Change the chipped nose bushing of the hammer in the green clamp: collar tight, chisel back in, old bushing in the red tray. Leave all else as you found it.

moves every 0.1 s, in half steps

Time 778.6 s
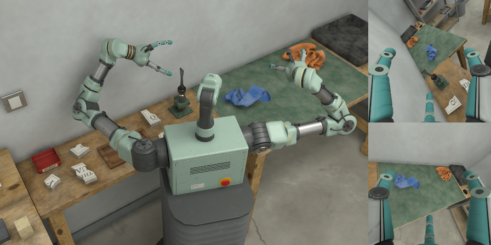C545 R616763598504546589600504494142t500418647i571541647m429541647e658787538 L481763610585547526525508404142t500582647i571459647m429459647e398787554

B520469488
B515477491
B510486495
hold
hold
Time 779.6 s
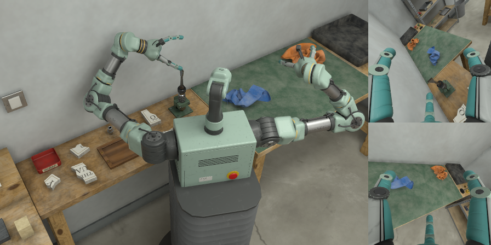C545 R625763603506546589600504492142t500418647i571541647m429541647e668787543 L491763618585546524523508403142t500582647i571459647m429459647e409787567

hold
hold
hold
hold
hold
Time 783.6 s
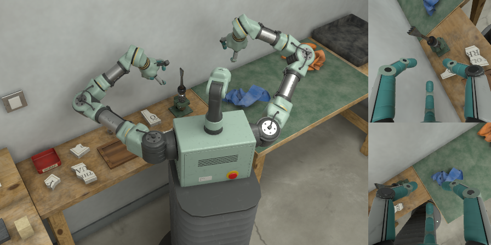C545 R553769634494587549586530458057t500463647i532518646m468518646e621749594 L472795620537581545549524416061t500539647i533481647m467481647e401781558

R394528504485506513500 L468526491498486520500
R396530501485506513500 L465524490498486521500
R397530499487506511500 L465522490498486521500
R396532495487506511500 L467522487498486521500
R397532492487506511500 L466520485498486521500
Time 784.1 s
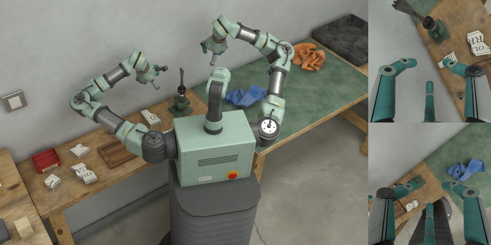C545 R533775635489591541582532452057t500463647i532518646m468518646e603751603 L464800619521586547553530421061t500539647i533481647m467481647e399778555

R397534492487506512500 L465518484498486521500
R401534491487504512500e412538528 L465516484498486521500
R408534489488504510500e419542523 L465514484498486521500
R418532486490504509500 L467514483498486520500
R427528487490504507500 L470510484499486517500
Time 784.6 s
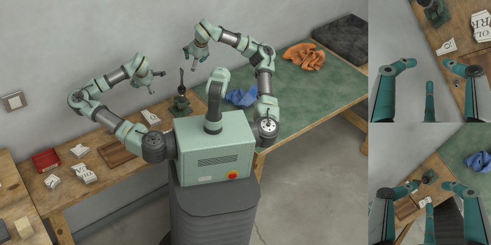C545 R511784633483593532577533445057t500463647i532518646m468518646e585758608 L455805616502588547556538426061t500539647i533481647m467481647e398774553

R435526487492504507500 L474508485498488515500
R441524487492504507500 L477504486498490515500
R452520488 L481504487500492513500
R470512493
R488504495499500503500
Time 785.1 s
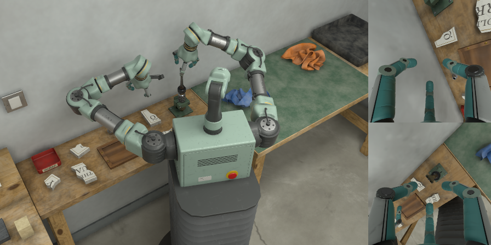C545 R500788631481594528575532442057t500463647i532518646m468518646e575762609 L451806614492588547557542430061t500539647i533481647m467481647e397771552

hold
hold
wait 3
R505496496 L503496497
R505494496 L505494496
hold
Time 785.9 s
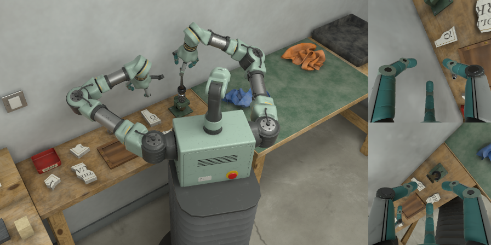C545 R500788631480594528575533442057t500463647i532518646m468518646e575762609 L451806614491588546557543430061t500539647i533481647m467481647e397771552

hold
hold
hold
R498514520489500493500t500505500i496498500m504498500
R494530540481500485500
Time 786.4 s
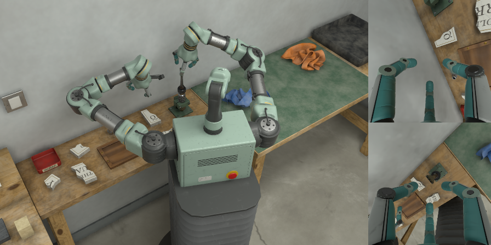C545 R500789631481594527575531442056t500464647i531518646m469518646e574762609 L451806614491588547557543430061t500539647i533481647m467481647e398771552

R491546545471500480500t500505500i496498500m504498500
R492554536468500479500t500505500i496498500m504498500
R496558520470500478500t500505500i496498500m504498500
R500558508473500481500t500505500i496498500m504498500
R503554501481500487500t500505500i496498500m504498500
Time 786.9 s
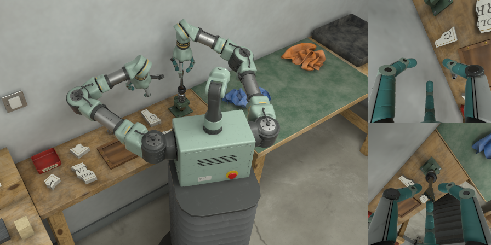C545 R498801638497600504578504437039t500474647i524514646m476514646e563762608 L451806614491588546557543430061t500539647i533481647m467481647e398771552

R504550499489500491500t500505500i496498500m504498500
R503548497t500505500i496498500m504498500
R501544497t500505500i496497500m504497500
R503532497t500505500i496497500m504497500
Rt500505500i496497500m504497500
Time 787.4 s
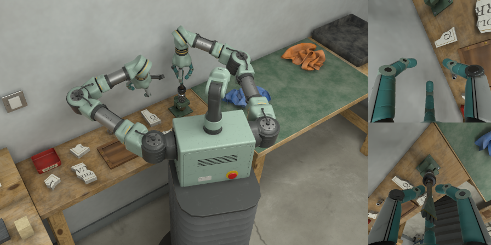C545 R498811638500600500578500437025t500482647i519511646m481511646e561767608 L451806614491588547557543430061t500539647i533481647m467481647e398771552

Rt500505500i496498500m504498500
Rt500505500i496498500m504498500
Rt500505500i496498500m504498500
Rt500505500i496498500m504498500
Rt500500499i496498500m504498500
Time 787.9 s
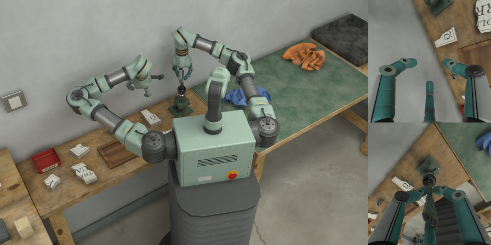C545 R498811638500600500578500437012t500488647i513508647m487508647e561768609 L451806614491588547557543430061t500539647i533481647m467481647e398771552

Rt500499500i496497500m504497500
Ri496497500m504497500
Ri499500500m501500500
Rt500506497i494497496m506497496
Rt500511494i488494492m512494492
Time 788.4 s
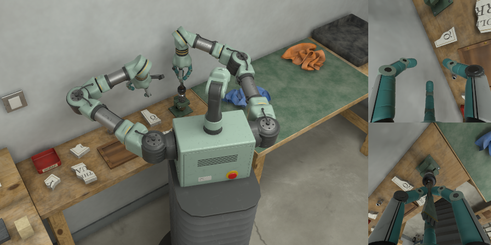C545 R498811638500600500578500437009t500487647i511506647m489506647e561768609 L451806614491588547557543430061t500539647i533481647m467481647e398771552

Rt500514493i484491490m516491490
R501494497t500512494
R501482497
R503466497e488488495
R503450497e487474492
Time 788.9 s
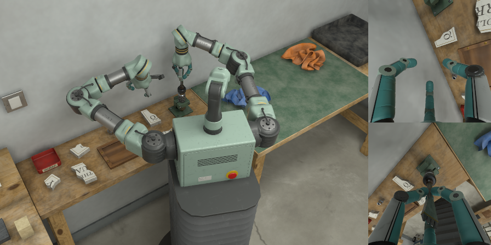C545 R498808638500600500578500437007t500489646i510506646m490506646e560767608 L451806614491588547557543430061t500539647i533481647m467481647e398771552

R503436497
R503426497
R503426497
R503446497
R503470497
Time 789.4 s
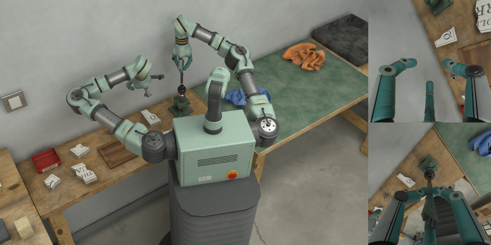C545 R498796638500600500578500437007t500489646i510506646m490506646e558757606 L451806614491588547557543430061t500539647i533481647m467481647e398771552

R503488497
hold
hold
hold
R544494507507500502500
R584494515514500504500 L508498500498500501500
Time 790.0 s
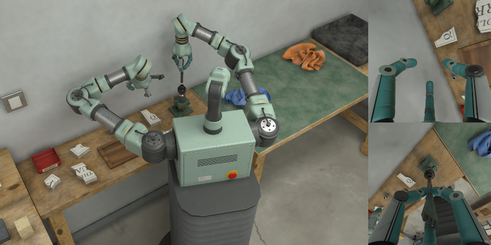C545 R499795638500600501578501437007t500489646i510506646m490506646e559756606 L451806614491588546557543430061t500539647i533481647m467481647e398771552

R619498524519500507500 L531498513492504500500
R625506524521500506500e631530517 L561500529483508499500
R620522523523500505500e628546512 L582500539477510499500
R611540520525500505500 L587502544474512498500
R600560519527500506500 L587502544474512498500
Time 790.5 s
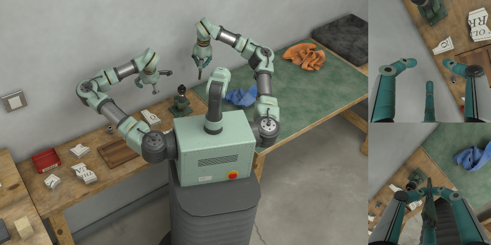C545 R521797643496599515578512438007t500489646i510506646m490506646e587763609 L460807618494592538554535424061t500539647i533481647m467481647e407768563

R593574517527500506500 L589502543474512498500
R590582514530500507500 L589502543475512500500
R590586514530500507500 L589502543475512500500e599492569
R590588514530500507500e609584468 L589502543474512498500
R586584513529500506500e601572460 L589504543474512498500
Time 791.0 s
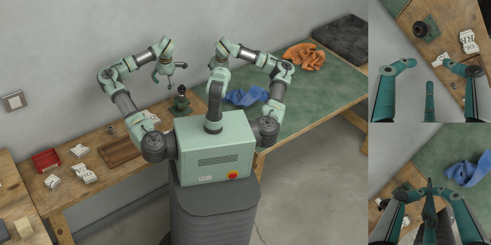C545 R542816648491592537577530443007t500489646i510505646m490506646e612781606 L481808628497598518547517413061t500539647i533481647m467481647e426765578

R561560508520500504500 L585506543476510497500
L580508540479510498500
L565522532482508497500
L550532524487508498500
L529546514491506499500e550538520
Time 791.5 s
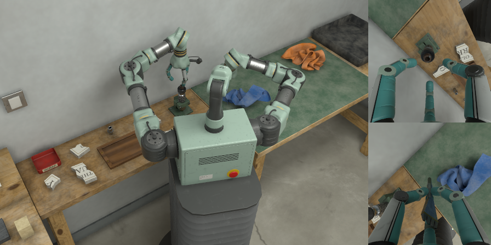C545 R550824650489589545576537446007t500489646i510506646m490506646e621787601 L497811636500600502541502409061t500539647i533481647m467481647e446764587

L516558505
L506562500
L501556497
L499548496
L497540497
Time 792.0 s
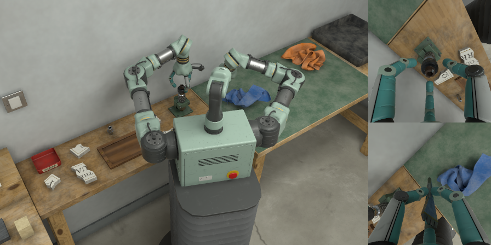C545 R550823650489589545576537446007t500489646i510506646m490506646e621787602 L499824638500600499539500408061t500539647i533481647m467481647e449773589

L497526497
hold
hold
hold
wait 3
R495496497 L494496495
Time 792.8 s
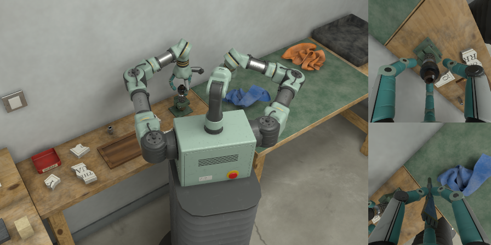C545 R550823650489589545576537446007t500489646i510506646m490506646e621787602 L499827638500600500539500408061t500539647i533481647m467481647e448775589

hold
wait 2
R497496497
hold
hold
L497500497t500495500i495503500m505503500
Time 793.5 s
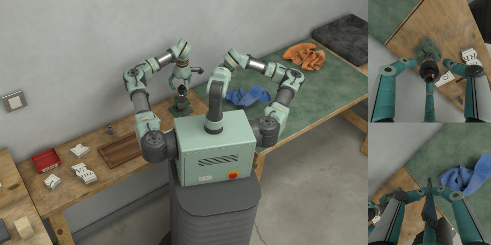C545 R550823650489589545576537446007t500489646i510506646m490506646e621787602 L498827637500600500539500408061t500539647i533481647m467481647e448775589

hold
L497502499500498500500t500494500i495503500m505503500
L497502499t500494500i495503500m505503500
L497502499500496500500t500494500i495503500m505503500
L497500497502496499500t500494500i495503500m505503500
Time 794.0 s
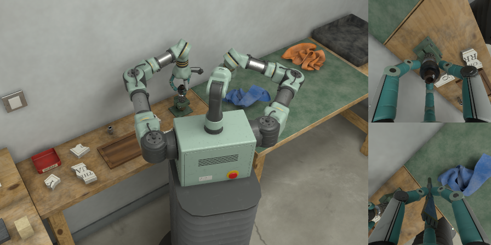C545 R550823650489589545576537446007t500489646i510506646m490506646e621787602 L498828638499600500541500409042t500529647i525486647m475486647e448776589

L497498497502496499500t500494500i495503500m505503500
L497498497500496500500t500494500i495503500m502501500
L499498496500496500500t500495498i493504497m507504497
L499498498500492500500t500486494i482510491m518510491
L497498499500480500500t500478489i472515483m527516484
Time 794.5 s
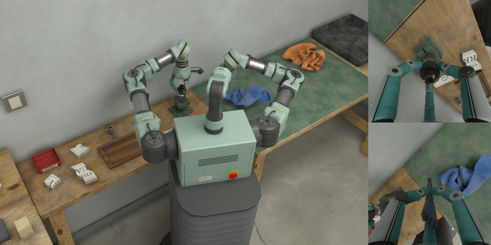C545 R550823650489589545576537446007t500489646i510506646m490506646e621787602 L498828638499600500543500410037t500526647i523487647m477486647e448776589

L497496497499464498500t500476488i470516482m529517482
L499496496500442500500
L497496497502420499500e506520505
L497496497502396499500
L497496497502376499500
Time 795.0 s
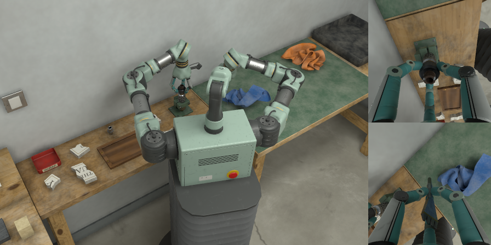C545 R550823650489589545576537446007t500489646i510506646m490506646e621787602 L498828638500600500578500437035t500525646i522488646m478487646e447779589

L497496497500364500500
L499496496500358500500
L499496496500358500500
L499496496500358500500
L499496496500358500500
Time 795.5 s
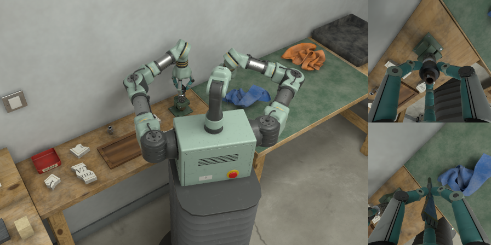C545 R550823650489589545576536446007t500489646i510506646m490506646e621787602 L498828638500600500591500541035t500525646i523488646m478487646e448783589

Re497502503 L499496496500356500500e505496503
L499496496500356500500
L499494496500356500500e504488501
L499494496500356500500e504496501
L499494496500356500500i470514482m528517483
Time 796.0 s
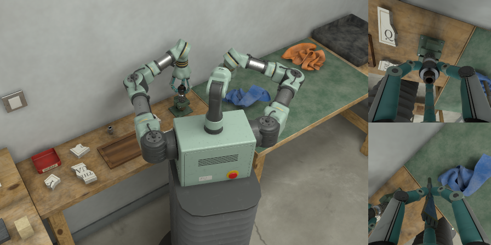C545 R550823650489589545576537446007t500489646i510506646m490506646e621787602 L498828638500600500510500599035t500525646i523488646m478487646e448783589

L499496496500358500500
L499496496500358500500
Rt500512494i485493491m514491491 L501496496500358500500e503494503
L501496496500356500500
L501494496500356500500
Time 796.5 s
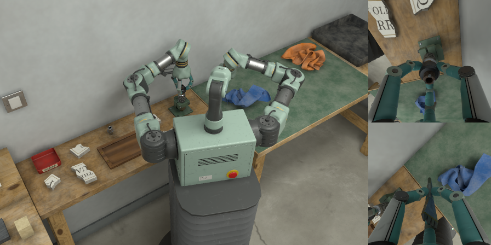C545 R550823650489589545576536446007t500489646i510506646m490506646e621786602 L498828638500600500427500568035t500525646i522487646m477487646e449784589

L501496496500356500500e503494503
Re497502503 L501496497500358500500e503486501
L499494498500358500500
L499496498500356500500e504496499
L499494498500356500500
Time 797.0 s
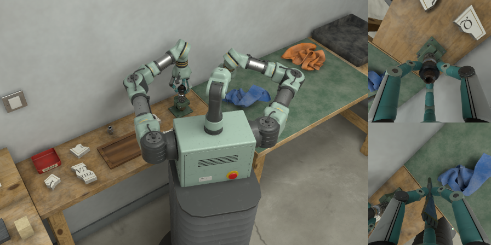C545 R550823650489589545576536446007t500489646i510506646m490506646e621786602 L498828638500600500408500462035t500525646i522487646m477487646e448783589

L499494498500356500500
L499496498500364500500
L499496498500402500500
hold
hold
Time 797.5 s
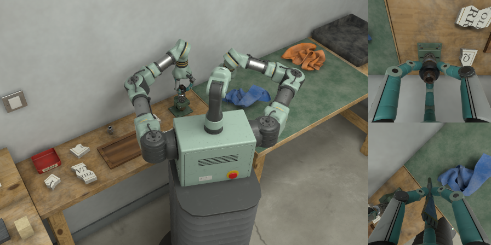C545 R550823650489589545576536446007t500489646i510506646m490506646e621786602 L498828638500600499457499410035t500525646i522487646m477487646e449786589

hold
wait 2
Lt500488495i484508493m516509493
L499496498502502499500t500499500i499500500m501500500
L499496498502504499500t500501500i501499500m499499500
L497496499500512500500t500502500i502499500m498499500
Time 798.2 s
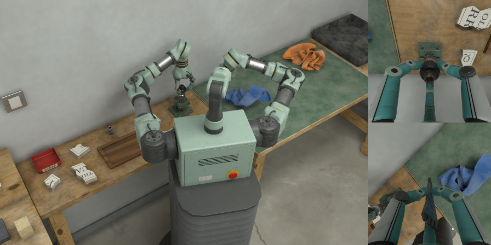C545 R550823650489589545576537446007t500489646i510506646m490506646e621786602 L498828638500600500457500410039t500527647i524486647m475486647e449786589

L497496499500550500500t500503499i503498499m498498499
L499496496500592500500t500505500i504497500m496497500
L499496496500622500500t500505500m497498500
L499496496500636500500t500503500
L497496497500640500500m499499500
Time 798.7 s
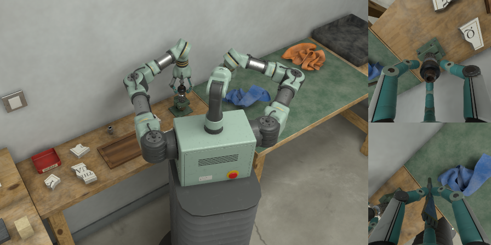C545 R550823650489589545576537446007t500489646i510506646m490506646e621786602 L498827638500600500408500460049t500533646i528484647m472484646e448781589

L497494497500640500500i501500500
L497496497500640500500e502480499
L497496497500640500500
Ri486491491m515492491 L499496496500642500500
L499496496500642500500
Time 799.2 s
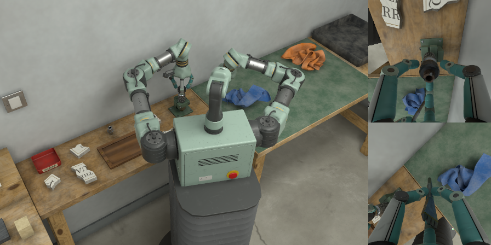C545 R550823650489589545576537446007t500489646i510506646m490506646e621786602 L498827638499600500418500558050t500533646i528484647m471483646e448776589

L499498496499642498500
L497498497499640498500
L497498497499640498500
L499496496502640499500
L499496496502642499500
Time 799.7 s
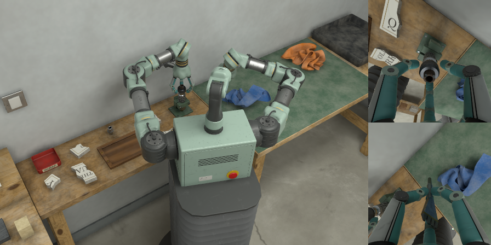C545 R550823650489589545576537446007t500489646i510506646m490506646e621786602 L498827638500600500506500600050t500533646i528484647m471483646e448770588

L499496496502642499500
L497496497500642500500e506490500
L499498496500642500500
L499498496500640500500
L499498496500640500500
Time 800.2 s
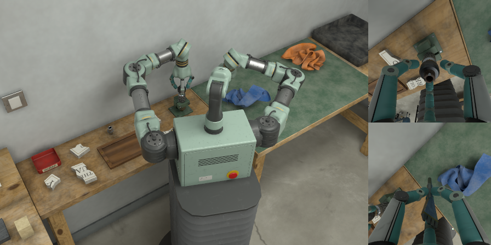C545 R550823650489589545576537446007t500489646i510506646m490506646e621786602 L498827638500600500589500546050t500533646i528484647m471483646e448767588

L499496496500640500500
L497498497500642500500
L497496499500642500500
L497498497500642500500
L499498496499642498500
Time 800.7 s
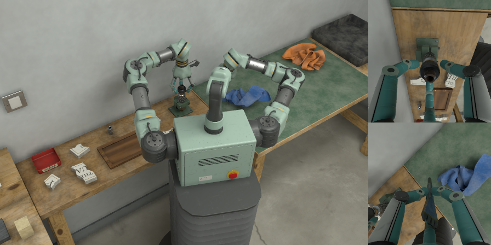C545 R550823650489589545576537446007t500489646i510506646m490506646e621786602 L498827638499600500590500457050t500533646i528484647m471483646e449763587

L499496496499642498500
L499496496500640500500
L499496496500634500500
L499498496500596500500
hold
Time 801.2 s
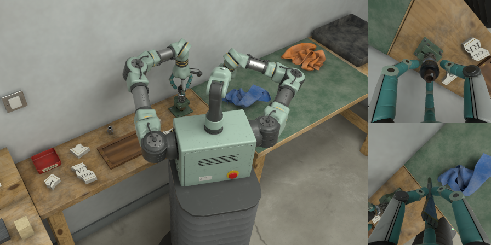C545 R550823650489589545576537446007t500489646i510506646m490506646e621786602 L498827638500600500513500401050t500533646i528484647m471483646e449760587

hold
hold
L497498497500502500500
hold
hold
